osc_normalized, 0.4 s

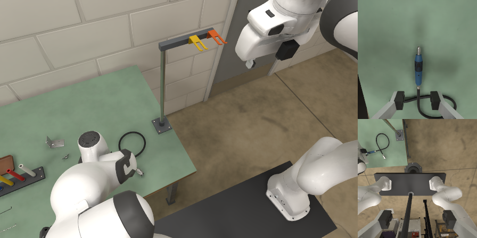R 321 -100 660, 0 0 -100, 0 -100 0, 80. L 427 400 87, 0 0 -100, 98 21 0, 40. Camera 16 313 1070, 45 -27 -85, -40 -91 7

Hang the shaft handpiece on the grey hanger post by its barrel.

[0.000, 0.001, 0.000, 0.000, 0.000, 0.000, -1.00, 0.010, 0.021, -0.220, 0.000, 0.000, 0.000, 0.00]
